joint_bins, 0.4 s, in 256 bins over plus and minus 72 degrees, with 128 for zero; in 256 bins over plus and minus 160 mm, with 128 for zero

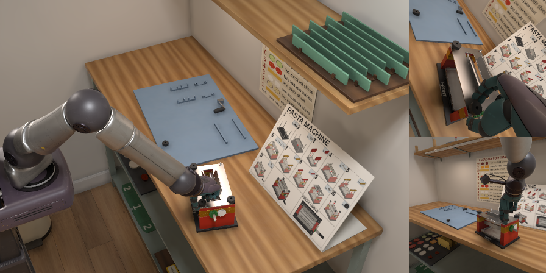R joints 56 50 25 102 43 24 -110, 506 -190 133, 0 1 -100, 86 50 1, 34, tips 15 23 125, 24 71 125, 6 71 126, -10 40 66, -21 39 60. Torso joints 842. Base. Camera 64 -1123 1290, 33 68 -65, 89 -45 -1

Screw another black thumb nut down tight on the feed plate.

132 127 136 136 141 106 133 14 128 137 126 127 124 127 128 124 127 128 128 126 128 128 126 128 128 128 128
